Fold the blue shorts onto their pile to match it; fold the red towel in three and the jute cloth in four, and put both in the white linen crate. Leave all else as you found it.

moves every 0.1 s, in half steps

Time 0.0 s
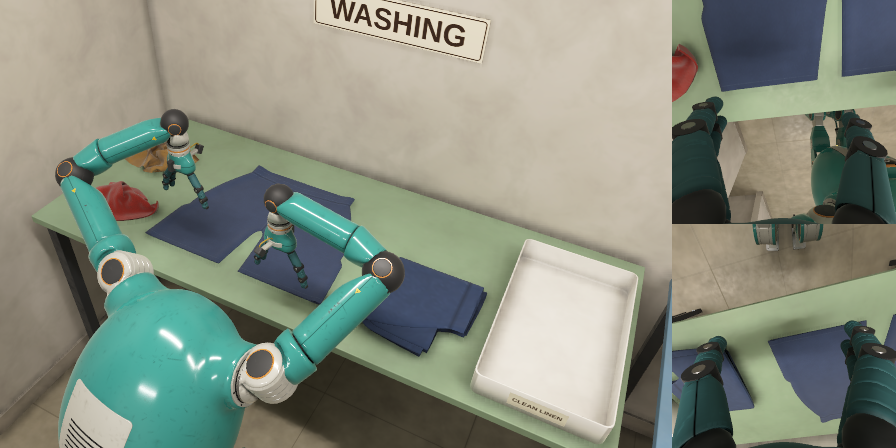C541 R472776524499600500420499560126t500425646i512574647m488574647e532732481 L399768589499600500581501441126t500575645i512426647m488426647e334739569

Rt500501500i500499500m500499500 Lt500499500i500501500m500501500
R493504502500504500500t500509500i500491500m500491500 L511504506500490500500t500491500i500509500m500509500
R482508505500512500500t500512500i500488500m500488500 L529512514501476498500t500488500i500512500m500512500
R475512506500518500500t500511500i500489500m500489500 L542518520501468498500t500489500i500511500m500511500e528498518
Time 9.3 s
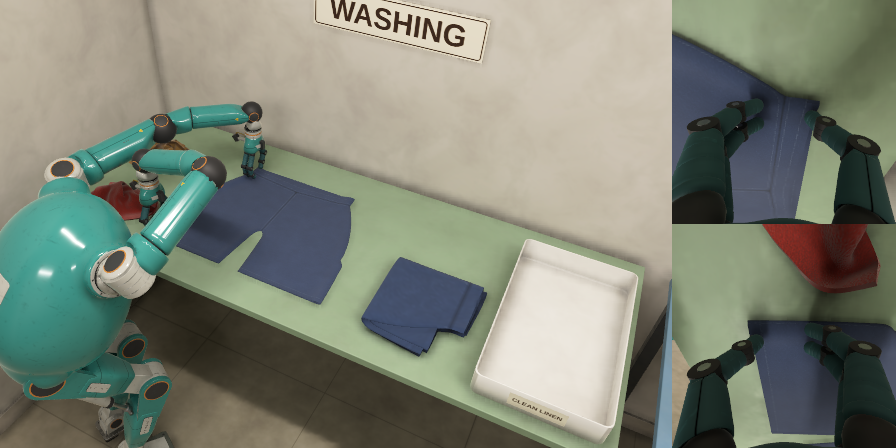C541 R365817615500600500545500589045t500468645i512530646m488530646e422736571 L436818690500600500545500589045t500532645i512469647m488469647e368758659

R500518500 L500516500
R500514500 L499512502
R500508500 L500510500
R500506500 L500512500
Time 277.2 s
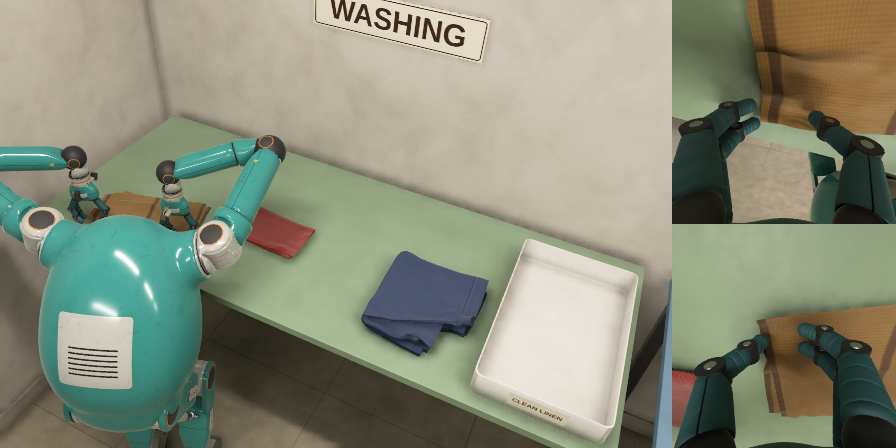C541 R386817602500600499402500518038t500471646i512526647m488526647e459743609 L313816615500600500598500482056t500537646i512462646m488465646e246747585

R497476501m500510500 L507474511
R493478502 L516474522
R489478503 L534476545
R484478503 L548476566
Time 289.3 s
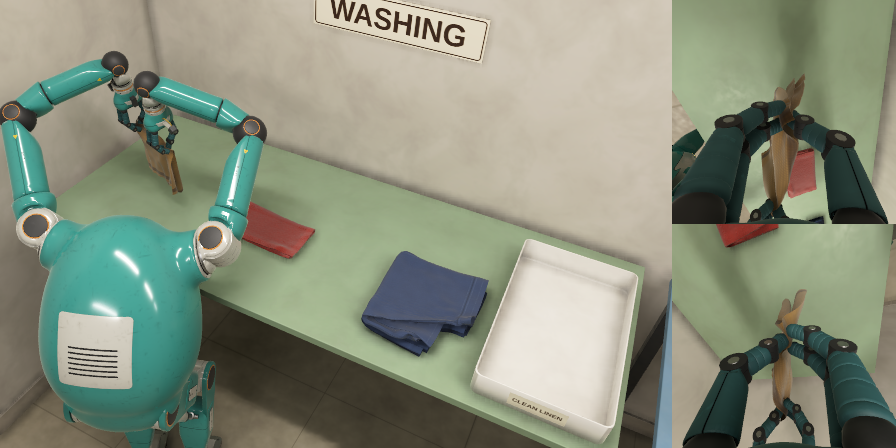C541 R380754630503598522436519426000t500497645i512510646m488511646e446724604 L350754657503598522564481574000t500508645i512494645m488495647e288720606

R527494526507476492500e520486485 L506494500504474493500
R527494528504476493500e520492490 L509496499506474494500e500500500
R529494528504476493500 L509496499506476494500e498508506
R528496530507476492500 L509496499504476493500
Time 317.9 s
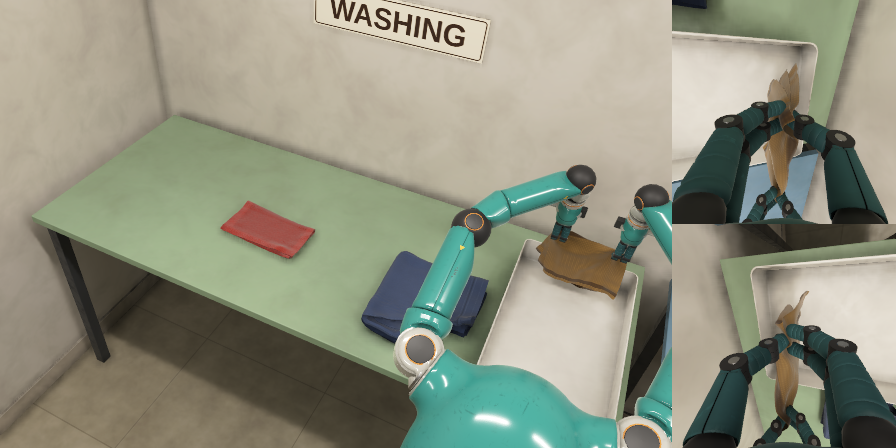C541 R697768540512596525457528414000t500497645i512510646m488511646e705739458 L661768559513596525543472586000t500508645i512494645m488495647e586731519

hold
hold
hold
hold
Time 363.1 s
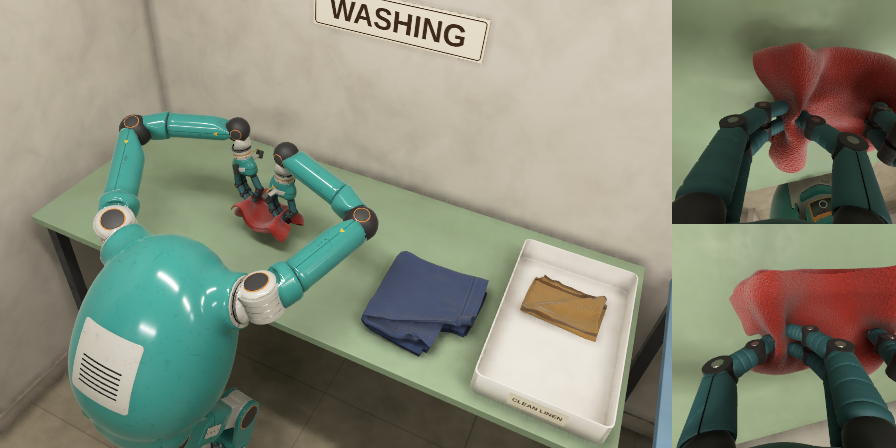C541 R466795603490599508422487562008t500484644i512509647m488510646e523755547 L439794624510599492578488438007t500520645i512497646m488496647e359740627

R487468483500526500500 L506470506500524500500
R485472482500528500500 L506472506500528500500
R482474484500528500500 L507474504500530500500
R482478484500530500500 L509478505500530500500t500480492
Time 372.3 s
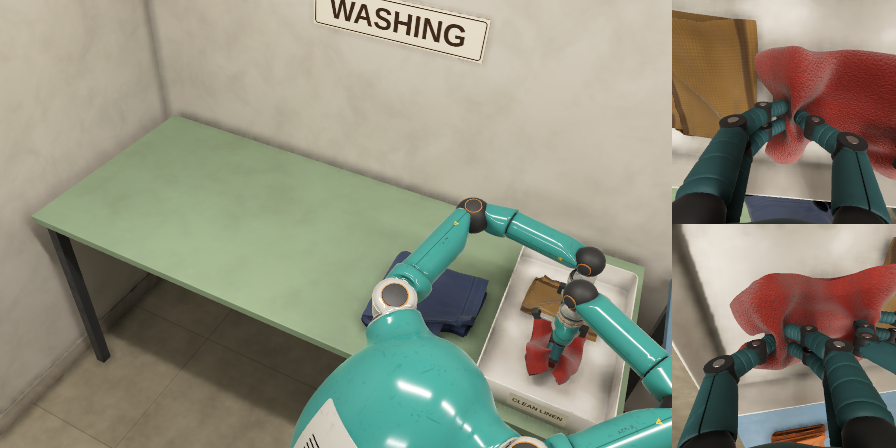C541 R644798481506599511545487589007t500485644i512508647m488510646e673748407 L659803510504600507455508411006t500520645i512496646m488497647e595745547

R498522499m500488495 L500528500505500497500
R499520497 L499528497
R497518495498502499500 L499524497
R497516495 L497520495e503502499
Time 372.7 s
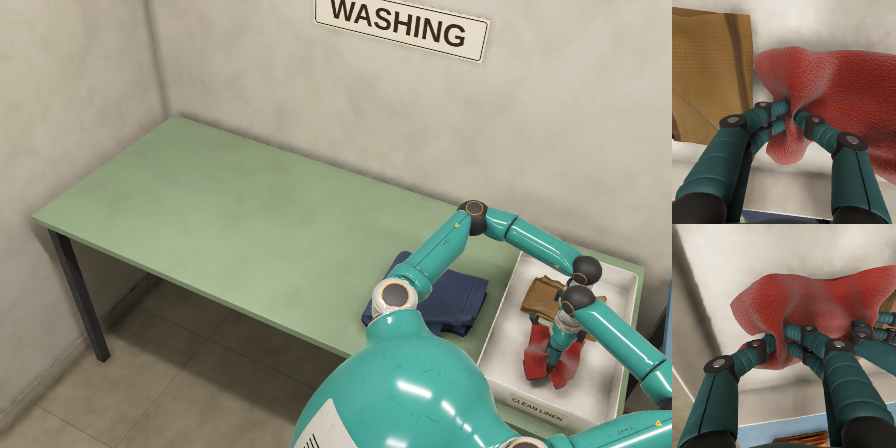C541 R644802480506599510545488589007t500485644i512508647m488510646e674751407 L658809509504600508455509411006t500520645i512496646m488497647e595748548

R496514492497500501500 L496516492503500499500
R495510490 L495512490
R496506492
hold
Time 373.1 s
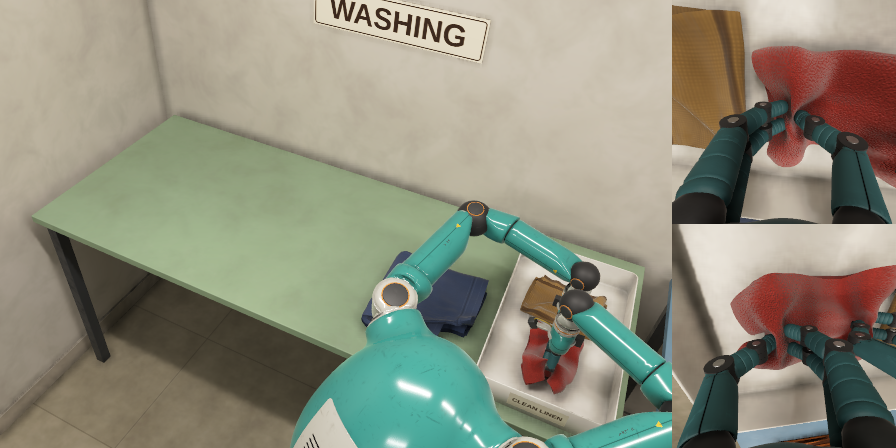C541 R643805479505599509544489589007t500485645i512508647m488510646e674752407 L658811508505599509455510411006t500520645i512496646m488497647e596748547

hold
L500500500
R499498497
R495502490497500501500 L496506492
R491504482495500503500 L490514484497500501500
R490508480495500503500 L491516482
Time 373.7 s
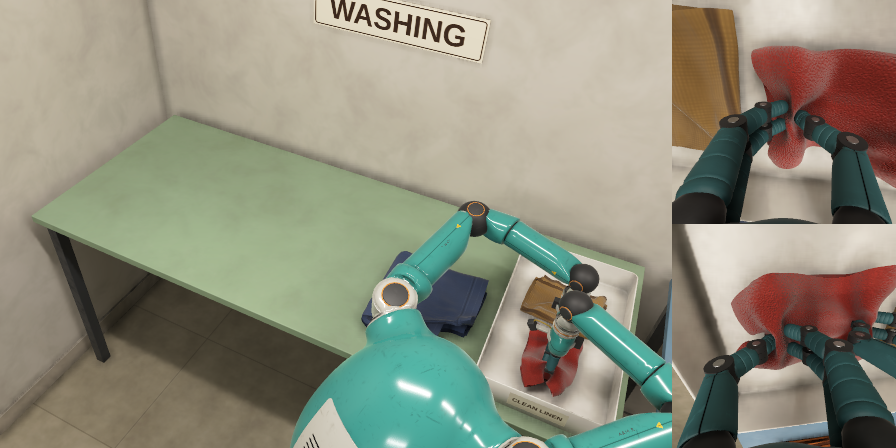C541 R642805477504600508544491589007t500485645i512508647m488510646e674752406 L657812506504600508455509411006t500520645i512496646m488497647e596748547

R491510482495500503500 L492512485497500501500
R494512487495500503500 L495510490497500501500
R494512492495500503500 L497510495497500501500
R497516495492500504500 L499508497497500503500i500511495
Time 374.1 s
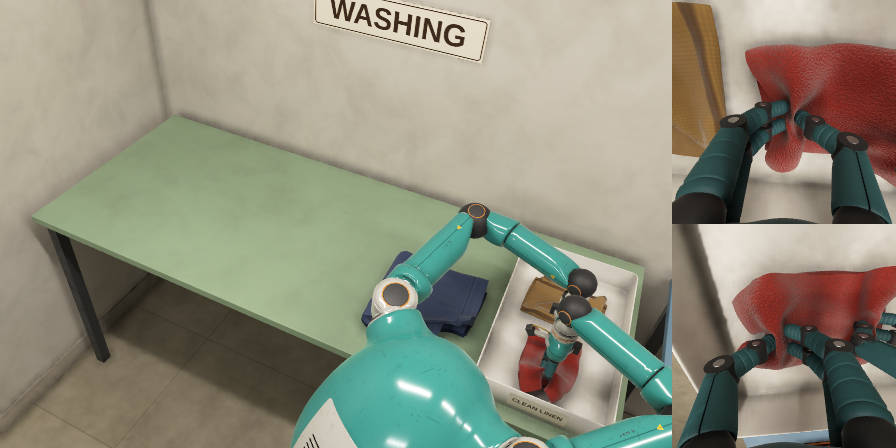C541 R641808474502600505544495589007t500485645i512508647m488510646e675753406 L655814503503600506455507411006t500520645i512497646m488497647e597750547

R499518497492500504500 L498506499495500503500
R499520497495500503500 L500506500t500484494
R500518500495500503500e498500506 L500504500497500501500
R500516500e501504504 L500504500497500501500
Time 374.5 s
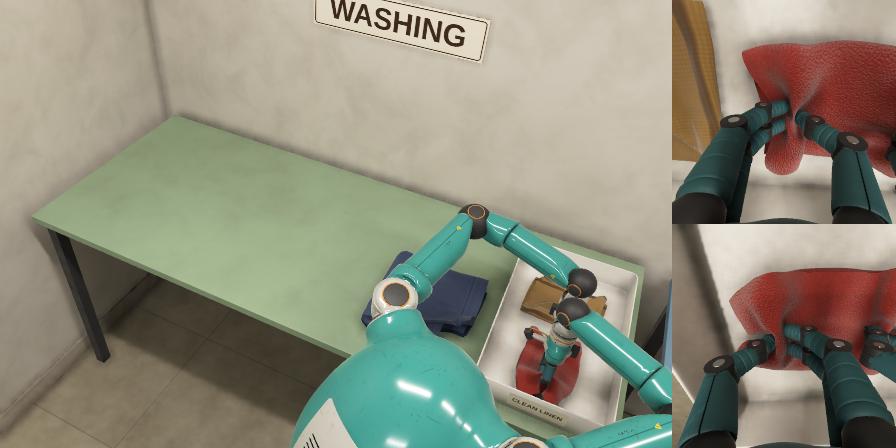C541 R641812474500600500544500590007t500484645i512507647m488509646e675755407 L655815503502600503455504411006t500520645i512497646m488497647e597751547

R501514503e501508503 L501504503497500501500
R501516504 L501504503497500501500m500513494
R503514505 L501504503497500501500i500510495
R504512508 L503502505497500501500
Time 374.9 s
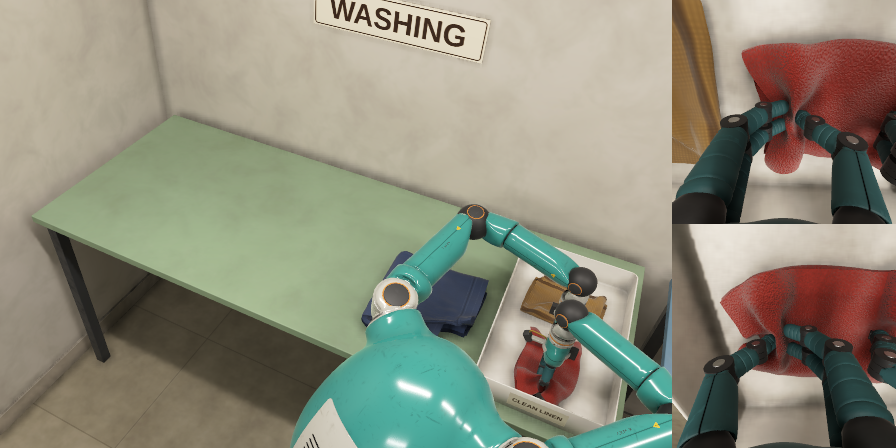C541 R641815474500600500544500590007t500484645i512507647m488509646e675757408 L655816503501600501455502411006t500520645i512497646m488497647e596752548

R504512508 L503504505497500501500
R503510505
hold
R502502501
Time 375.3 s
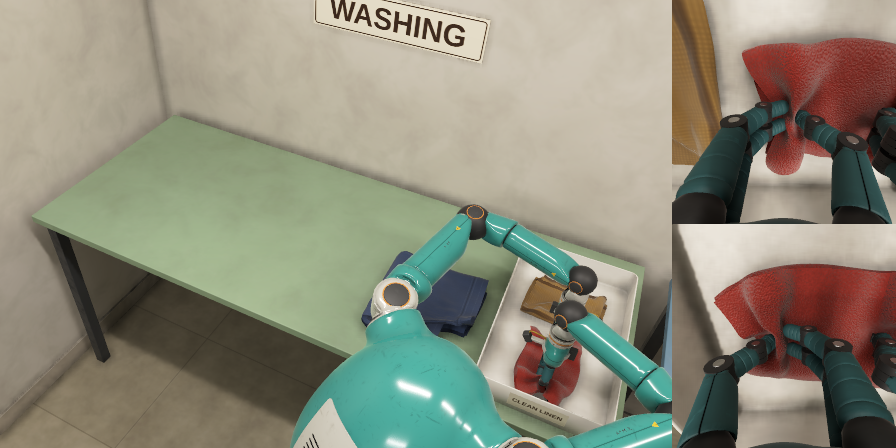C541 R641816475500600500544500590006t500484645i512507647m488509646e675758409 L656816504500600500455500411006t500520645i512497646m488497647e596752548

hold
Rm500490496 Lt500484494m500512494
Rt500505497i500498497m500498498 Lt500492496i500500498m500501497
Rt500490500i500516500m500515500 L501502503t500506500i500481501m500482501
Rt500480501i500526501m500526501 Lt500516500i500473501m500470500
Rt500478501i500529500m500527500 Lt500519501i500471501m500472500
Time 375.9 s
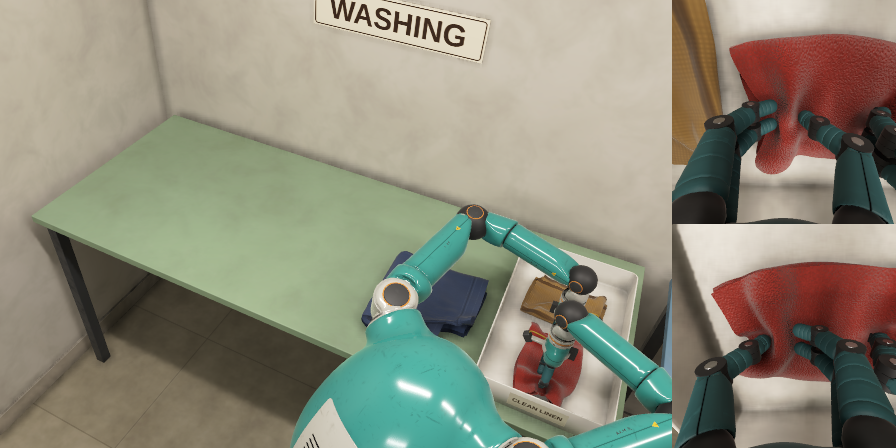C541 R641817475500600500544500590033t500473645i512522647m488524647e675758409 L656816504500600500455500411031t500528645i512480647m488479647e596752548

Rt500480500i500525499m500522500 Lt500518500i500472499m500472498
Rt500486499i500519498m500515499 Lt500512500i500478498m500479498
Ri500513499m500510500 Lt500509500i500483498m500484498
R500500500t500498500i500505500m500504500
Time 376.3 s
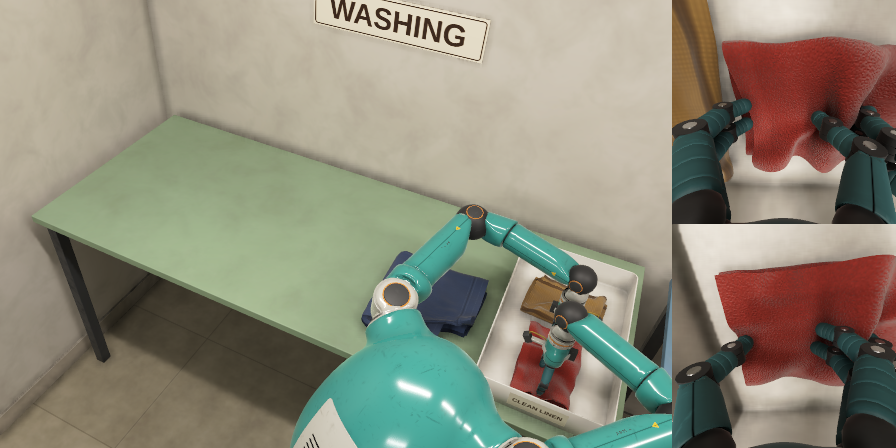C541 R641817475500600500545500590066t500457645i512542645m488538646e675758408 L656816504500600500455500411065t500540645i512457646m488457645e596752548

R500500500t500509500i500493501m500494500 L501502498t500497499i500503500m500503500
R500500500t500517499i500486500m500488499 L502502501t500487499i500514501m500513501
R499502497500500500500t500519498i500483499m500486498 L503502505t500481497i500519500m500519500
Rt500515498i500486499m500488499 L504502508
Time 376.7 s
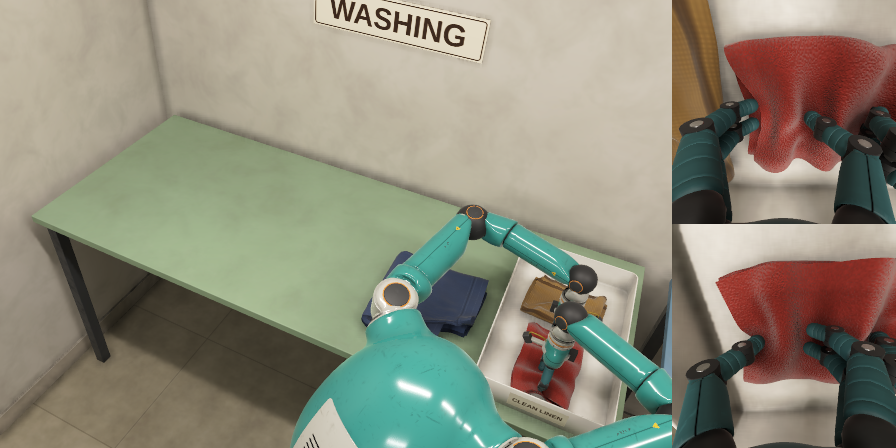C541 R641817475500600500545500589044t500470644i512532646m488529645e675758408 L656816505500600500455500411050t500531644i512464646m488464646e596752548

R497502495t500508499m500492499 L506502508500498500500t500489498i500512499m500512499
R497502495t500503500i500495500m500495500 L506500508t500495500m500507500
R497502495t500500501m500497501 L504500508t500498501i500504500m500504501
R497500495i500498501 L504500508
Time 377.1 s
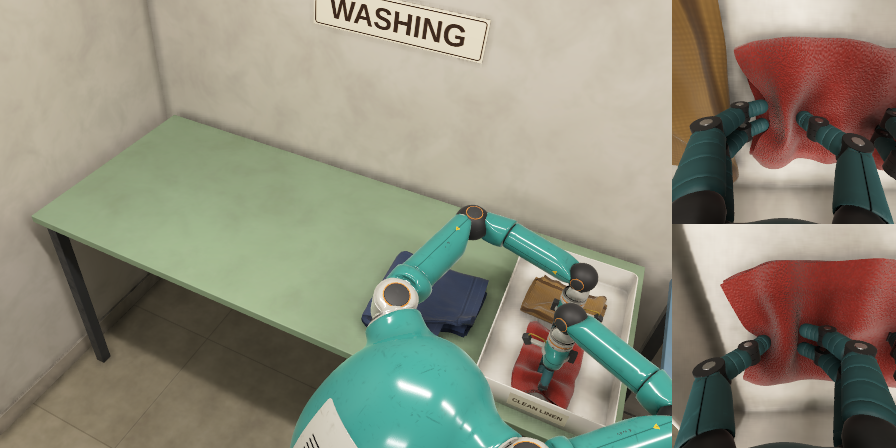C541 R641817474500600500545500590030t500477644i512524645m488522645e675758407 L657816507500600500456500410030t500522644i512475645m488475645e596753549

R497500495t500498501i500499501m500499501 L504502508t500501501i500500501m500500501
L505502510i500501501
R497502495t500499501 L505500510t500500501i500500501
R497502495t500499501m500499500 L505500510
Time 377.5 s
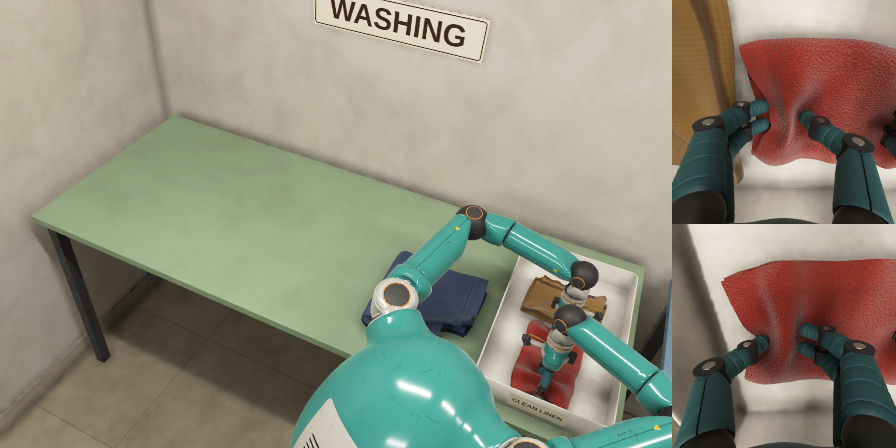C541 R640817473500600500545500590031t500475645i512525646m488523646e675758407 L658816508500600500456500410033t500525645i512475646m488475646e596753549

R497502495t500499501i500499500 L504502508t500499500
R497502495 L504502508
L504502508
R499502497 L504500508
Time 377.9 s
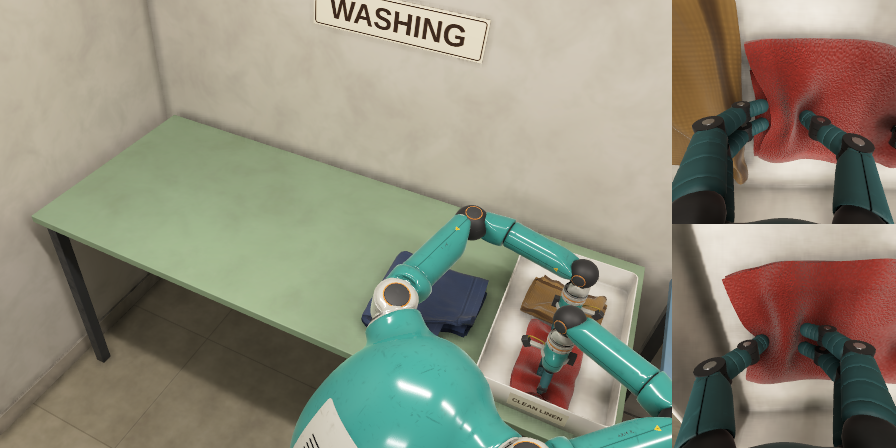C541 R640817472500600500545500590033t500475645i512526647m488523647e676758406 L659816510500600500456500410033t500526645i512475646m488475646e596753549

R499502497
hold
L500502500
hold
Lt500499500
Lm500499500
R499502497t500499500m500499500
R498502493i500499500m500501500 L503502503t500501500i500499500
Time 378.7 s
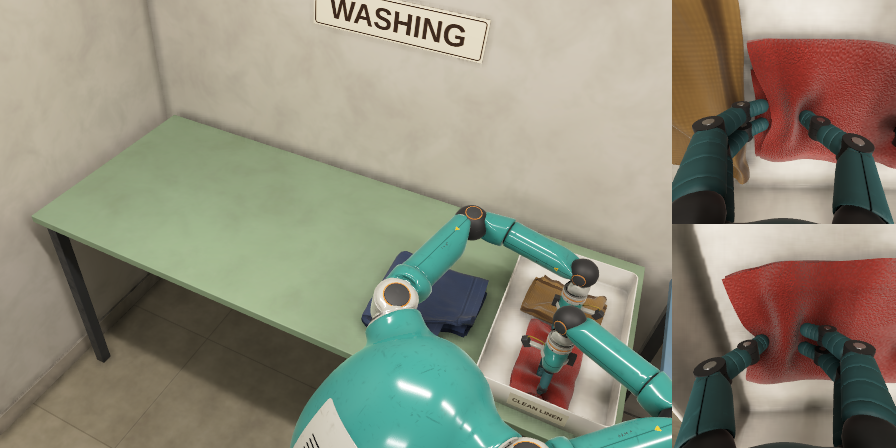C541 R640817472500600500545500589033t500475645i512526647m488523647e676758406 L659816510500600500456500410033t500526645i512475646m488475646e595753549

R497502491t500498500i500500499m500502500 L504502508
R495502490i500500499m500502500 L504502508t500501500
R494502492i500499500 L504500508
R496502492 L504500508
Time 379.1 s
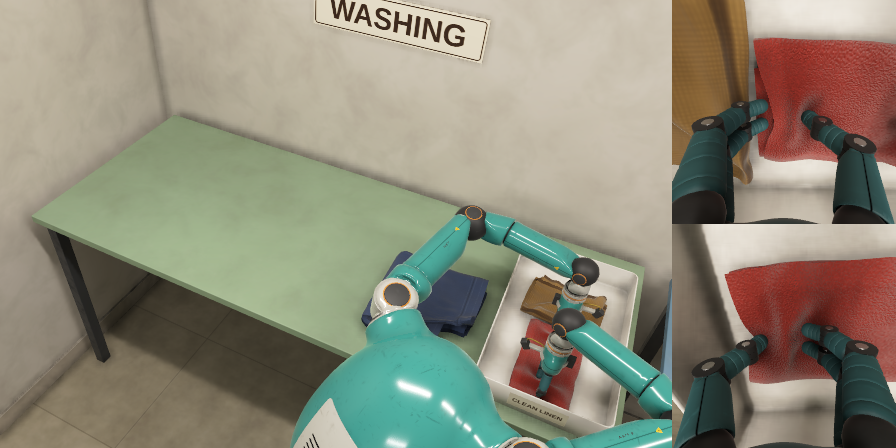C541 R639817470500600500545500589037t500473645i512527646m488528647e676758405 L660816512500600500455500410036t500528646i512475646m488475646e595754549

R497500495
R497500495t500502500m500496499 L503500505
R499494497t500507498i500494498m500493498 L501494503
R500486500t500510498i500491498m500491498 L501486503t500497499
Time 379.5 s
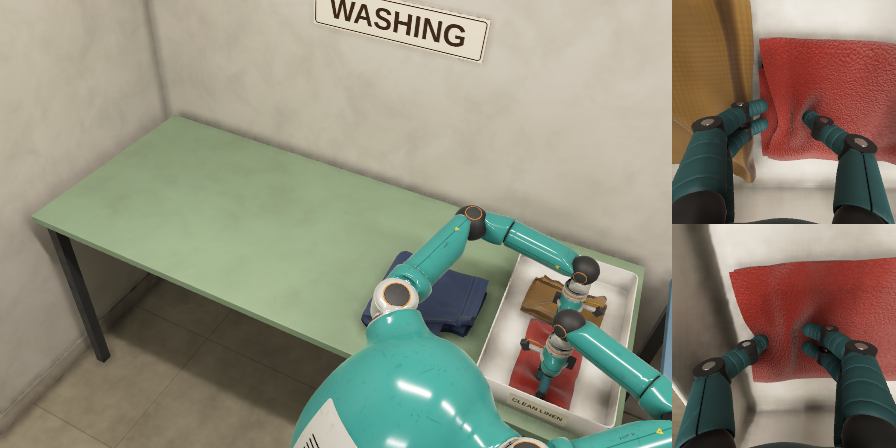C541 R638816469500600500545500590035t500475645i512527647m488527646e676757404 L660816513500600500456500410038t500529646i512474646m488475646e595753549

R501476503t500508498i500493498 L502474501t500496499
R503464503t500494502i500502501m500503501 L501462498t500498500
R503450505 L500450500e496470494
R502442507t500492502 L499442502t500501500
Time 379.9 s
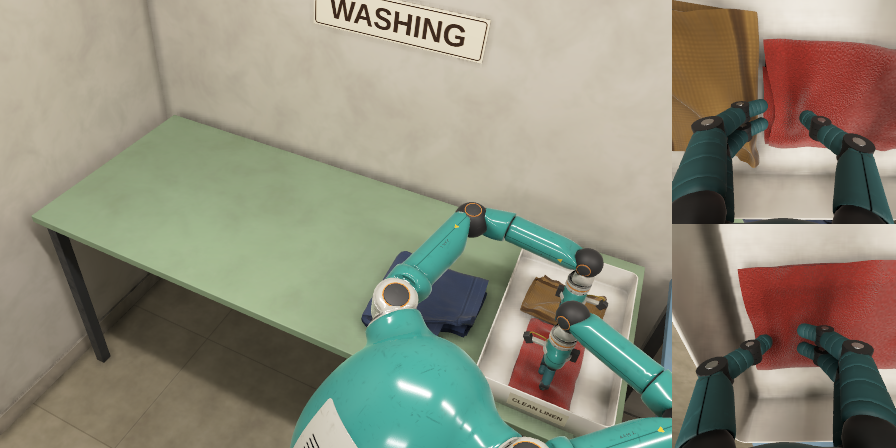C541 R639808470500600500545500589031t500476645i512524646m488524646e675753405 L660808513500600500456500410034t500526645i512474646m488474646e595749549

R501460504 L500460500t500501500
hold
Ri500501500
R500500500t500499500i500502500m500501500 L500500500t500502500i500498500m500498500
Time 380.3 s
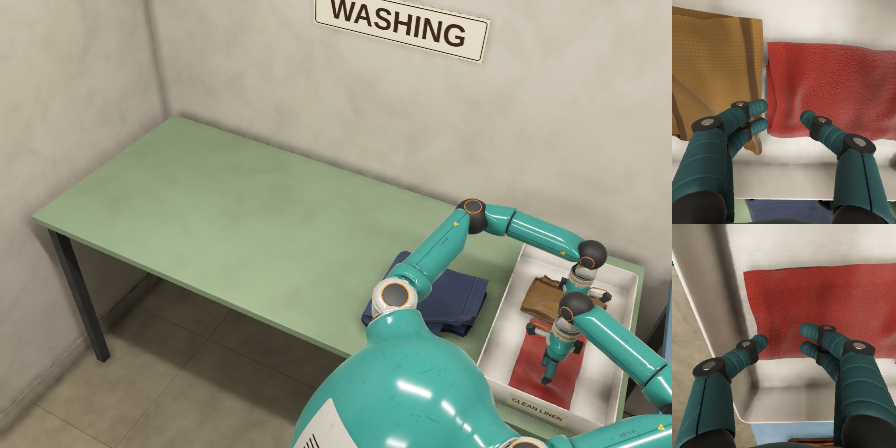C541 R639803470500600500545500590035t500473646i512525647m488526647e675751405 L660803513500600500456500410035t500527645i512474646m488474646e594747548

R501482498500496500500t500490500i500510500m500510500 L497482501500496500500t500511500i500489500m500489500
R503456497500490500500t500482500i500518500m500518500 L497458501500490500500t500519500i500481500m500481500
R506444496500488500500t500475500i500525500m500525500 L495444503500488500500t500525500i500475500m500475500
R508444494500486500500t500473500i500528500m500527500 L490446505500486500500t500527500i500472500m500472500
